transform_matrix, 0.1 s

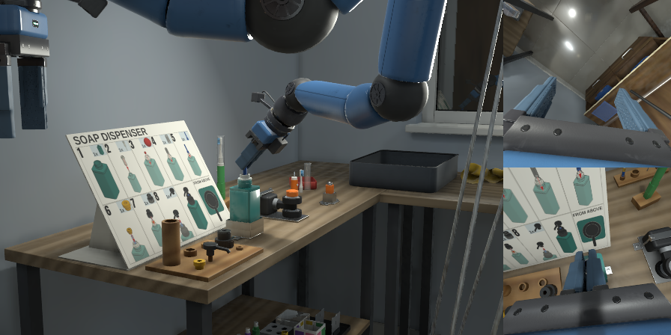R 379 -652 178, 58 -38 -72, -55 -83 0, 8. L 632 94 334, 0 0 -100, 0 100 0, 94. Base. Camera 383 767 386, -2 -99 -15, -100 2 0
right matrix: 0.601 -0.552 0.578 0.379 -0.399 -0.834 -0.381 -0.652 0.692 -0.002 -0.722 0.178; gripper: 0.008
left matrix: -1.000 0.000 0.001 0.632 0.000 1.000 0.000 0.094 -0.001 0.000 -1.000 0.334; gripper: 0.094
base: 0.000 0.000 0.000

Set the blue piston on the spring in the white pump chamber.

right matrix: 0.602 -0.552 0.578 0.379 -0.400 -0.834 -0.380 -0.652 0.691 -0.002 -0.722 0.178; gripper: 0.048
left matrix: -1.000 0.000 0.001 0.632 0.000 1.000 0.000 0.094 -0.001 0.000 -1.000 0.333
